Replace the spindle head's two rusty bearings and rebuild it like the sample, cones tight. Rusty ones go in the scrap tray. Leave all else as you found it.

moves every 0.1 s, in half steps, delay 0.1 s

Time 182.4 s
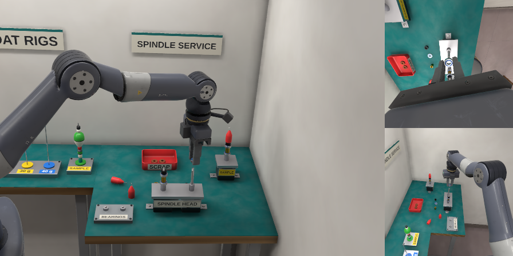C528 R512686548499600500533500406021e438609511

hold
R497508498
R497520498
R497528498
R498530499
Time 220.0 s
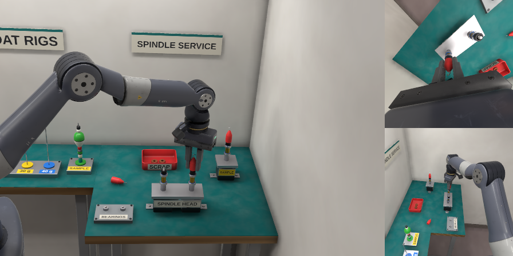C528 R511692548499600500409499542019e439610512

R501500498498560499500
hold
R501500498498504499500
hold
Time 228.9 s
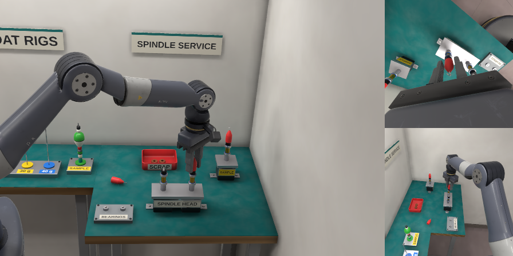C528 R511692548499600499448499415028e439610512

R498500499502394501500
R498498499502394501500
R498498499502392501500
R499498497502394501500
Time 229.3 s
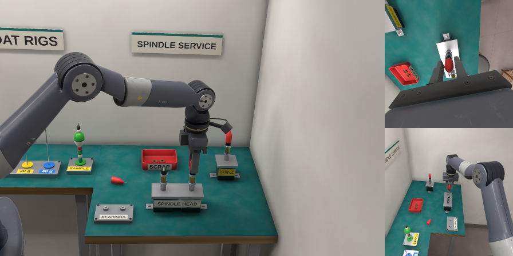C528 R511693548499600499527500404028e439610512

R499498497502392501500
R498498499502392501500
R498498499502394501500
R498498499503392499500
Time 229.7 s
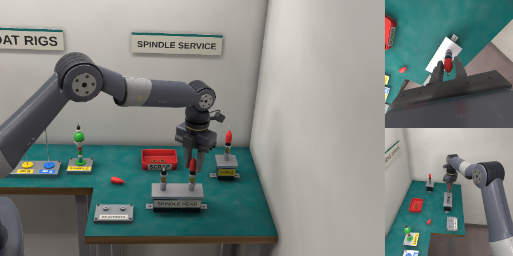C528 R511692548499600499588501453028e439610512

R499500497503394499500
R499498497500394500500
R498498499500392500500
R498498499502394501500
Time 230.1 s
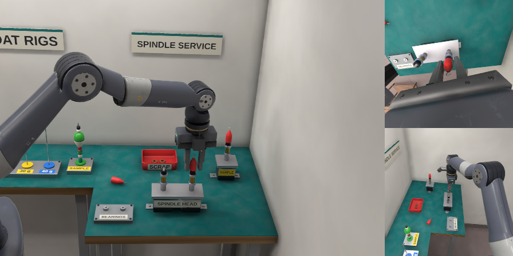C528 R512692548499600499595501532028e439610512

R498498499502392501500
R498498499502392501500
R497498498502392501500
R499500497502392501500
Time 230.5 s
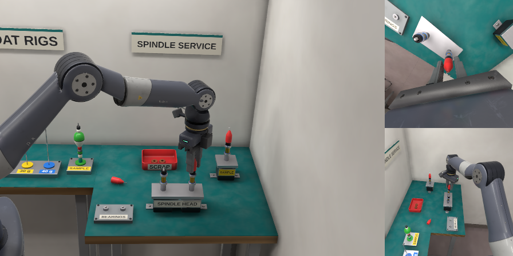C528 R511692548499600499542501591028e439610512

R499498497503402499500
R498498499501438498500
R498498499500478500500
hold
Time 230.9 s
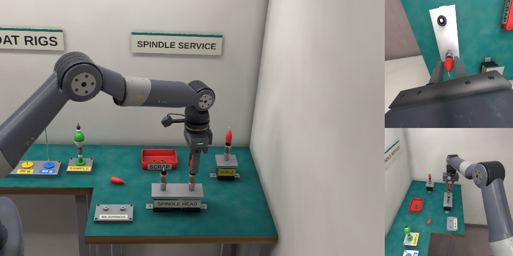C528 R511692548500600500477500597028e439610512

R499498497500500500472
hold
hold
hold
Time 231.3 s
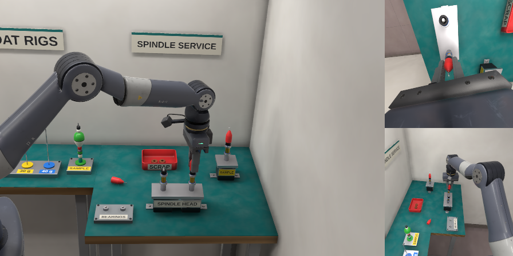C528 R511692548499600499475500597020e439610512

hold
hold
R499500497500548500500
R499500497498594499500
R499500497498608499500
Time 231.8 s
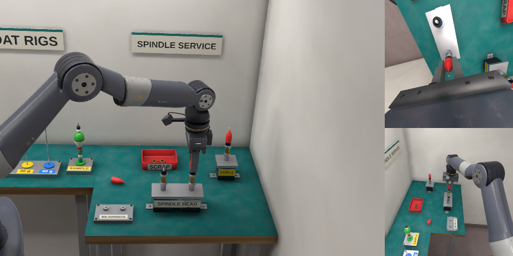C528 R511692548499600500499500600019e439610512

R498500499498608499500
R498500499497610498500
R498500499497610498500
R498500499498610499500
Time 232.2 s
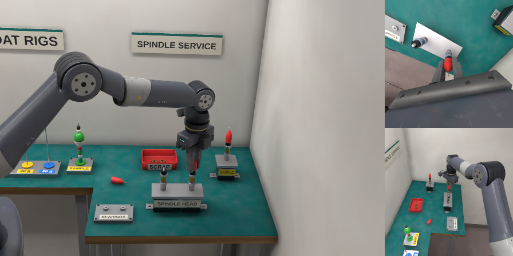C528 R511692548500600500573500568019e439610512

R498500499497610501500
R498500499497610501500
R498500499498610499500
R498500499498612499500
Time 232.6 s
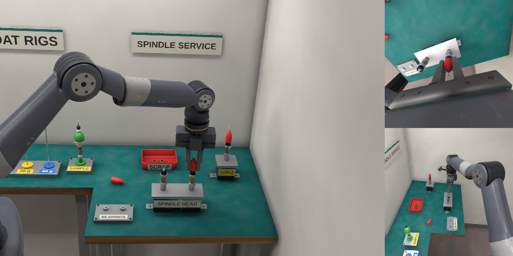C528 R511693548500600500600500492019e439610512

R500500500498608499500
R501500498498610499500
R501500498498610499500
R501500498498610499500
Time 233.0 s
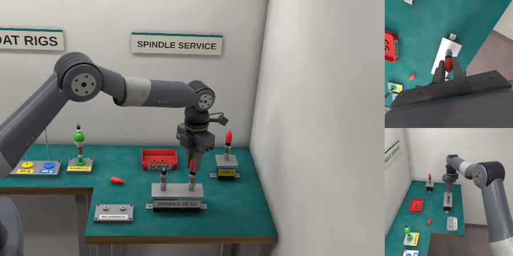C528 R511693548499600500561500421019e439610512

R501500498498610499500
R501500498497610498500
R501500498497610498500
R501500498497612498500
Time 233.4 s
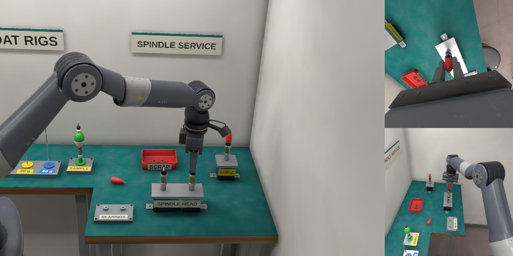C528 R511693548499600500482500402019e439610512

R501500498497610498500
R501500498497608498500
R499500497498610499500
R499500497498612499500
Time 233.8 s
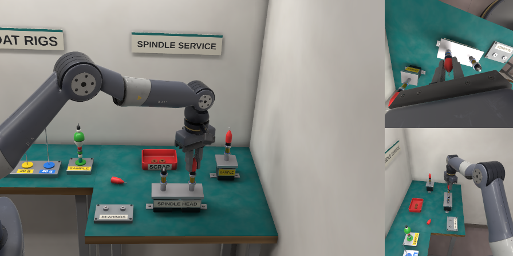C528 R511693548500600500415500447019e439610512

R499500497498612499500
R499500497497610501500
R499500497497610501500
R499500497498610499500
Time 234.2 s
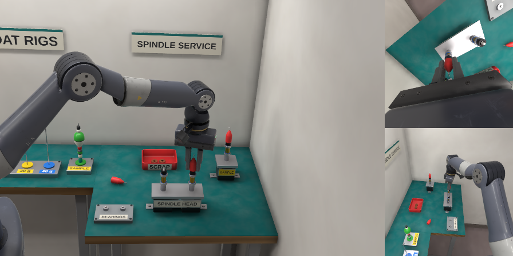C528 R511693548499600500404499527019e439610512

R499500497498602499500
R499500497498564499500
R499500497498522499500
hold
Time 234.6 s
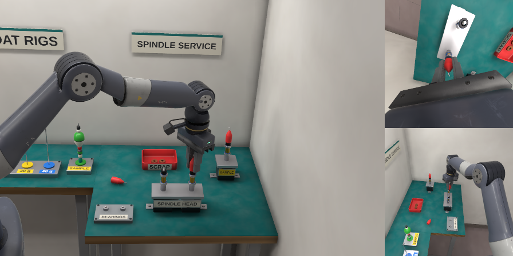C528 R511693548499600500436499577019e439610512

hold
R499500497498484499510
R499498497498464499508
R499498497500432500500
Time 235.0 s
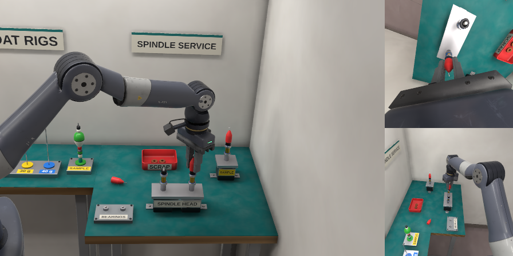C528 R511693548500600500430500572025e439610512

R498496499500406500500
R497498498500394500500
R497498498502392501500
R499498497502392501500
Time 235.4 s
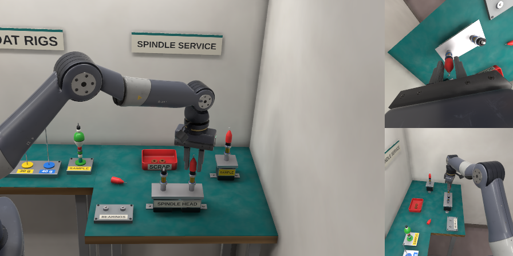C528 R511693548500600499400500510027e439610512

R501498498502392501500
R498498499502394501500
R498498499502394501500
R498498499500394500500
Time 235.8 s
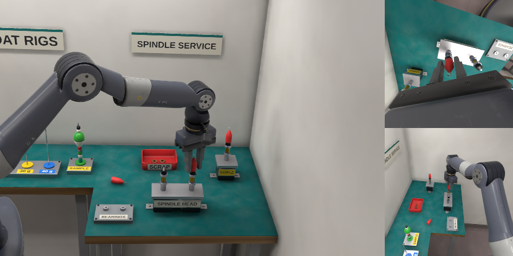C528 R511693548499600500424499435027e439610512

R498500499500392500500
R498498499502390501500
R499498497502390501500
R499498497502392501500
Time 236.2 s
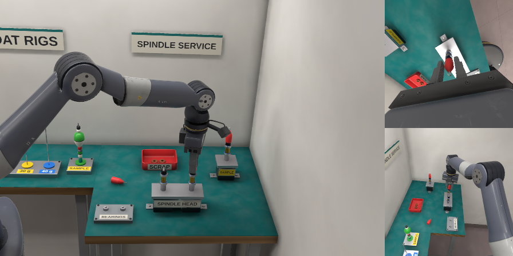C528 R511693548500600500496500400027e439610512

R498498499502392501500
R498498499502394501500
R499500497500394500500
R499500497500392500500
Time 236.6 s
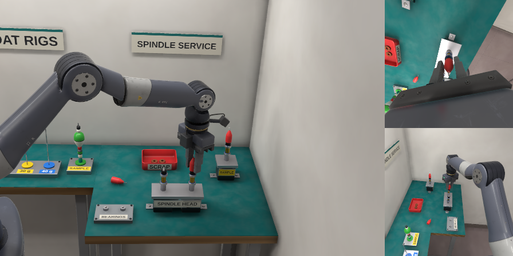C528 R511693548499600500570500428027e439610512

R497498498502392501500
R498498499502392501500
R498498499502394501500
R498498499502392501500
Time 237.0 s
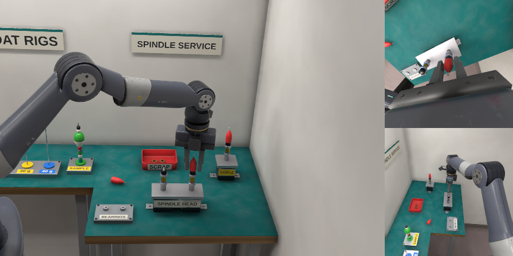C528 R511693548499600500600501502027e439610512

R499498497502394501500
R499498497500392500500
R498498499500392500500
R498498499502392501500
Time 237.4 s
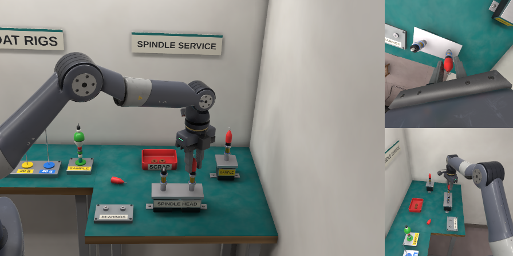C528 R511693548499600499567501574027e439610512

R499498497502394501500
R499500497502394501500
R498498499502400501500
R498498499503438499500
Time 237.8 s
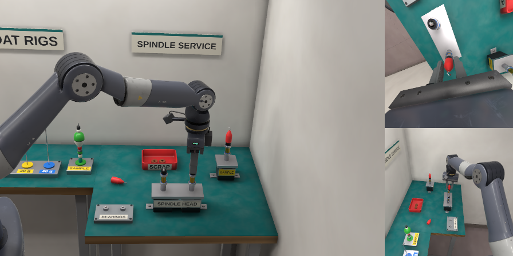C528 R512693548499600499493501600027e439611512

hold
R498498499500498500500
R498498499500500500473
hold
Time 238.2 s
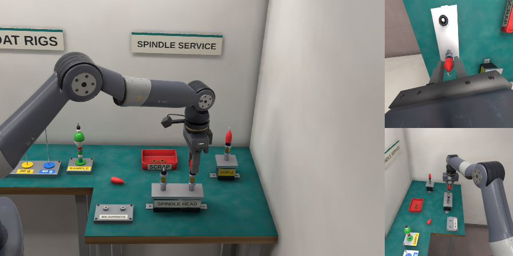C528 R511693548500600499475500597027e439610512

hold
hold
hold
hold
R499500497500546500500
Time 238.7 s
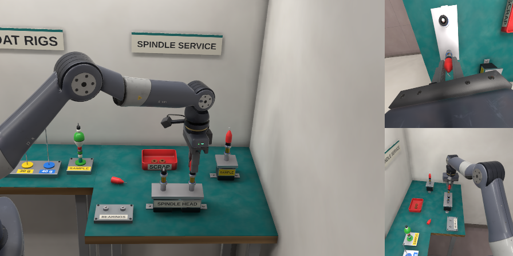C528 R511693548500600500475500597019e439610512

R499500497498592499500
R499500497498610499500
R499500497498610499500
R499500497498608499500
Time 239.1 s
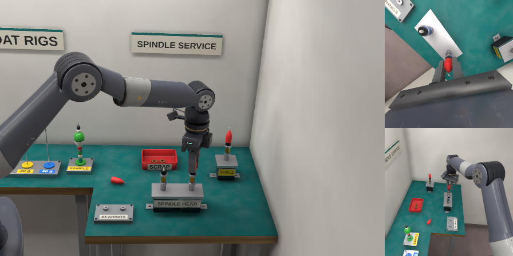C528 R511693548499600500539500592019e439610512

R499500497497610501500
R499500497496610500500
R499500497496610500500
R498500499497610501500
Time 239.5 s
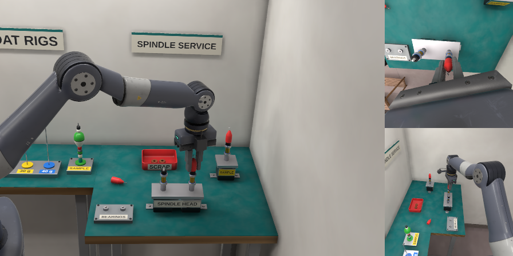C528 R511693548500600500594500533019e439610512

R498500499497612501500
R498500499497610501500
R499500497497608501500
R499500497497610501500
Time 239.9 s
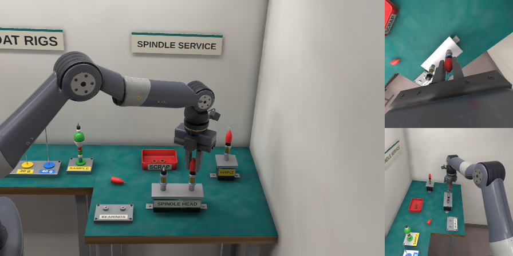C528 R511693548500600500588500452019e439610512

R501500498498610499500
R501500498498610499500
R501500498498610499500
R501500498498610499500
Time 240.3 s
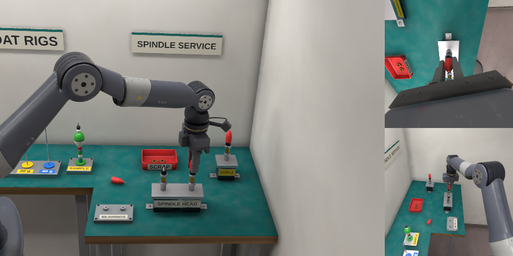C528 R511693548499600500524500403019e439610512

R501500498496610500500
R501500498496610500500
R499500497497610498500
R499500497497610498500
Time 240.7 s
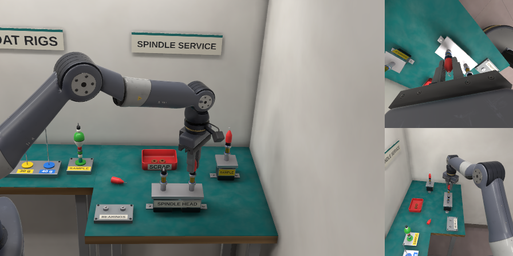C528 R511693548499600500444500417019e439610512

R499500497496610500500
R499500497497610501500
R499500497497610501500
R499500497497610501500
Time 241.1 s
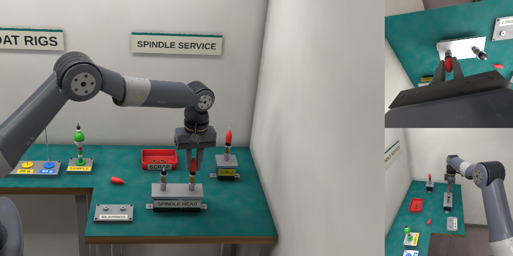C528 R511693548500600500401500486019e439610512

R499500497497610501500
R499500497497610501500
R499500497497602501500
R499500497497564501500
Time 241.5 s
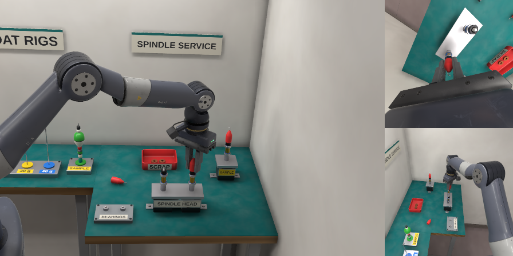C528 R511693548500600500422500563019e439610512

R499500497497524501500
hold
hold
R499500497500484500510
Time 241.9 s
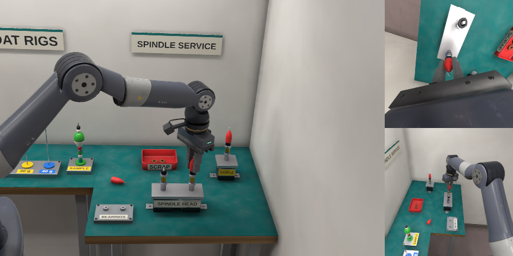C528 R511693548499600500436500577019e439610512

R499498497500462500509
R498498499500432500500
R498498499500406500500
R497498498502396501500
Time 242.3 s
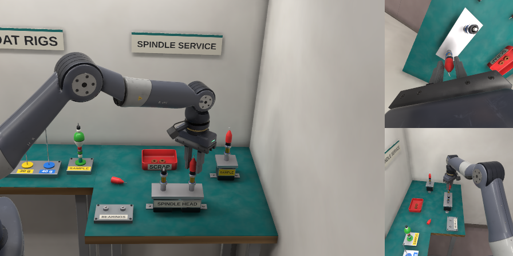C528 R512693548500600499412500548028e439610512

R497496498502392501500
R499496497502392501500
R498498499502392501500
R498500499502392501500
